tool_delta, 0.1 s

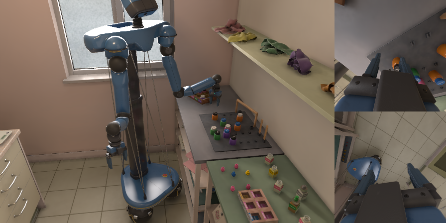R -306 955 1078, 0 100 -7, -70 -5 -71, 94. L 378 973 1808, -1 100 1, 80 1 -59, 54. Base. Camera 1947, -1 50 87, 100 2 0

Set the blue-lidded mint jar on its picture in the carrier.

R500500500 L468541500499500500500 B500500500
